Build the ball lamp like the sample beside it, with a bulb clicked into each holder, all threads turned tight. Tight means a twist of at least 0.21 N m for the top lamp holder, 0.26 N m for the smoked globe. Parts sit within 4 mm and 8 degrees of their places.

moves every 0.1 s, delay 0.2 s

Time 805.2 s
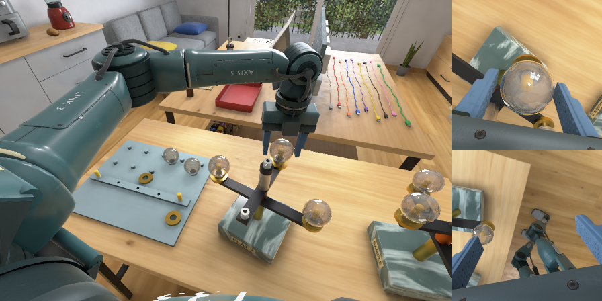C542 R632554244500600500517500402110e623531176 L534591350501600501600499502066e459537338 E528542

L500500500499446500500
L500500500500450501500
L500500500500469501500
L500500500500488500500
hold
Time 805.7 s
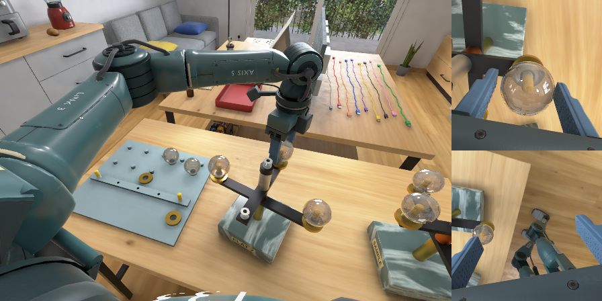C542 R632554244500600500517500402110e623531176 L534591350500600500558500582066e459537338 E528542

hold
L500500500500508500488
L500500500500517500500
L500500500500532500500e501498500
L500500500500546500497
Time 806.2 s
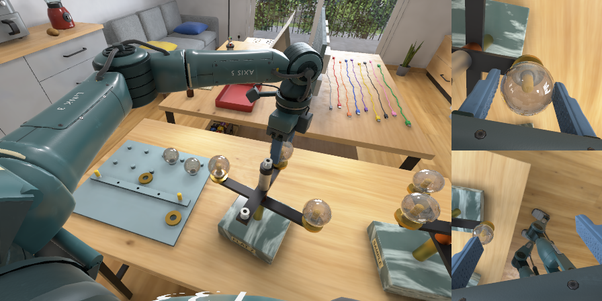C542 R632554244500600500517500402110e623531176 L534591350500600500560500580057e459537338 E528542

L500500500500552500500
L500500500500553500500
L500500500500554500500
L500500500500554500500
L500500500500554500500
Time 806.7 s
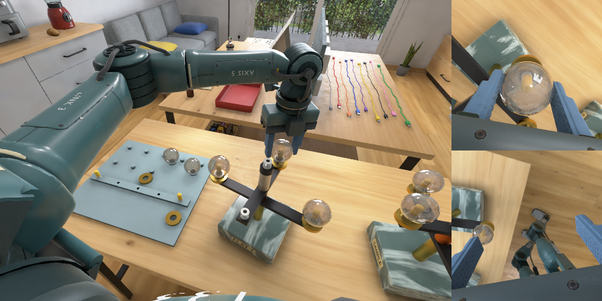C542 R632554244500600500517500402110e623531176 L534591350500600500600500506056e459537338 E528542

L500500500500554500500
L500500500500554500500
L500500500500554499500
L500500500500554499500
L499500500500554500500
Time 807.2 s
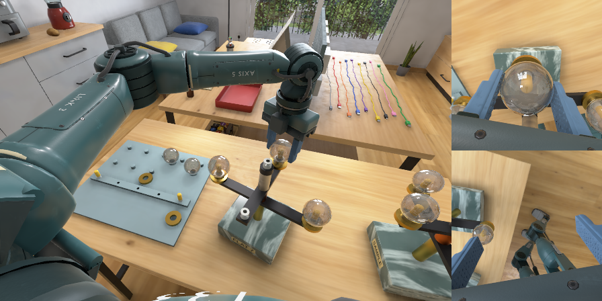C542 R632554244500600500517500402110e623531176 L534591350500600500558500419056e459538338 E528542

L499500500500553500500
L500500500500553500500
L500500500500554500500
L500500500500554500500
L500500500500554500500
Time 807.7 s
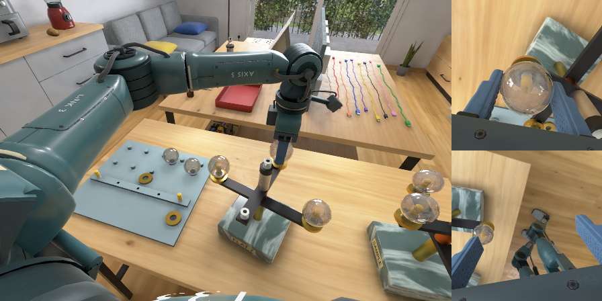C542 R632554244500600500517500402110e623531176 L534591350500600500463500407056e459539338 E528542

L499500500500554500500
L499500500500554500500
L500500500500554500500
L500500500500554500500
L500500500500554499500
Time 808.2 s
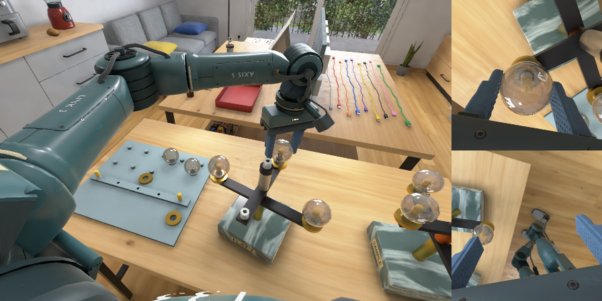C542 R632554244500600500517500402110e623531176 L534591350500600500402500481056e459539338 E528542

L500500500500554499500
L500500500500550500500
L500500500500531500500
L500500500500511500500
hold
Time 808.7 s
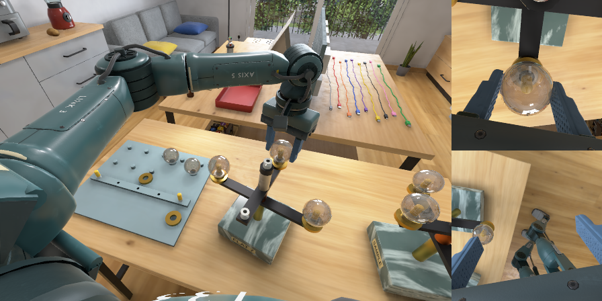C542 R632554244500600500517500402110e623531176 L534591350500600500427500568056e459539338 E528542

hold
L500500500500493500511
L500500500500484500500
Re500500501 L500500500500468500500e499496500
L500500500500453500500
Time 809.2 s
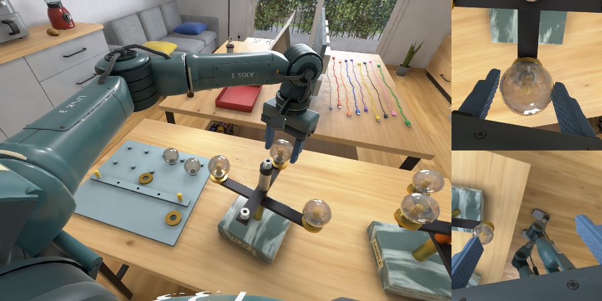C542 R632554244500600500517500402110e623531176 L534591350500600500425500566066e459539338 E528542

L500499500500446500500
L500500500500445500500
L500500500500445500500
L500500499500445500500
L500500499500445500500
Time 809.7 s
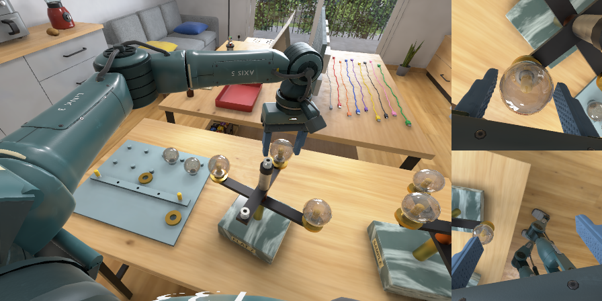C542 R632554244500600500517500402110e623531176 L534591350500600500401500483067e459538338 E528542

L500500500500445500500
L500500500500445500500
L500500500500445500500
Re500500501 L500500500500446500500e499497500
L500500500500445500500
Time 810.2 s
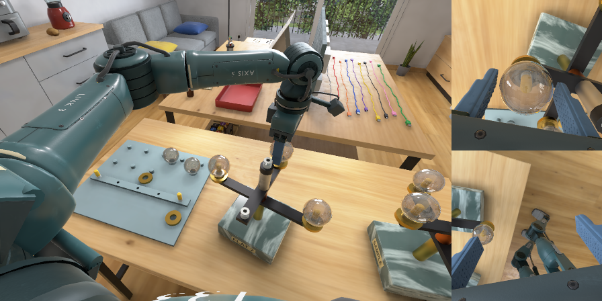C542 R632554244500600500517500402110e623531176 L534591350500600500464500407067e459538338 E528542

L500500500500445500500
L500500500500445500500
L500500500500445500500
L500500501500445500500
L500500501500445500500
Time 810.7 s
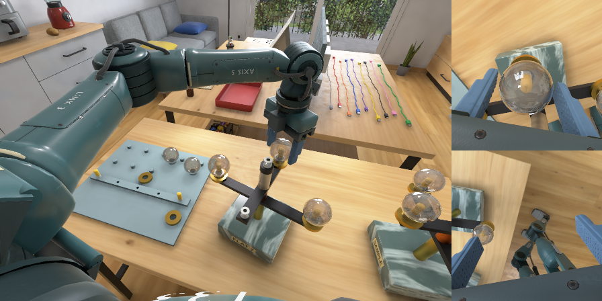C542 R632553244500600500517500402110e623530176 L534590350500600500561500420067e459537338 E528542

L500500500500445500500
L500500500500445500500
L500500500500445500500
L500500500500445500500e501497500
L500500500500445500500
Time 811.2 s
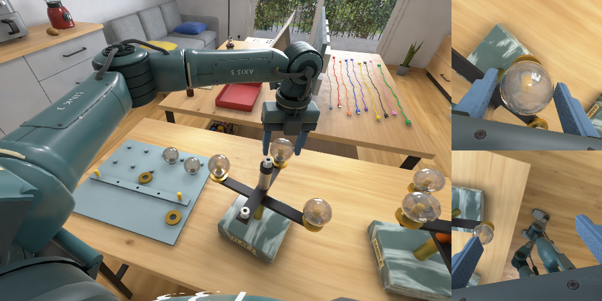C542 R632553244500600500517500402110e623530176 L534590350501600500599499511067e459537338 E528542

L500500500500445500500
L500500500499449500500
L499500500499468500500
hold
L500500499500498501500
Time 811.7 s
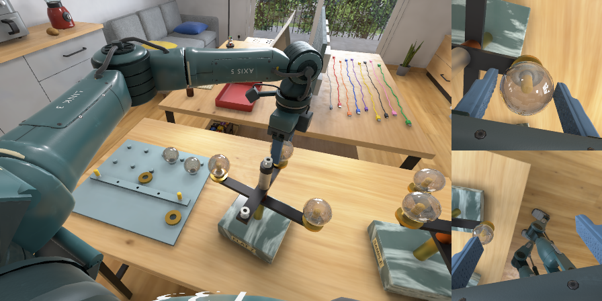C542 R632553244500600500517500402110e623530176 L534590350501600500548500588067e459536338 E528542

hold
hold
L500500500500507499487
L500500500500517499500
L500500500500532500500
